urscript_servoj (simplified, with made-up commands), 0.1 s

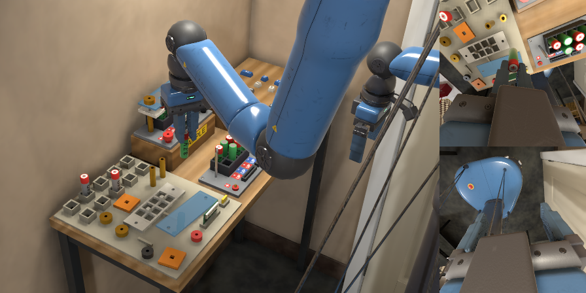R joints 1 -47 129 0 -82 0, 151 -216 98, 0 0 -100, 0 -100 0, 94. L joints -21 7 101 0 -108 -8, 452 73 161, 1 0 -100, -49 -87 0, 17. Torso joints 833. Base. Camera -169 864 876, 45 -67 -60, -82 -58 3
right: servoj([0.0091, -0.8173, 2.2518, -0.0004, -1.4341, -0.0081])
right: rq_move(0)
left: servoj([-0.3681, 0.1292, 1.7547, -0.0041, -1.8770, -0.1466])
left: rq_move(209)
set_torso([0.833])
set_base([0.000, 0.000, 0.0000])

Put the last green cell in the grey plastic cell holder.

left: servoj([-0.4945, 0.1299, 1.7782, -0.0051, -1.9018, -0.1342])
left: rq_move(219)
set_base([0.000, 0.000, -0.0001])
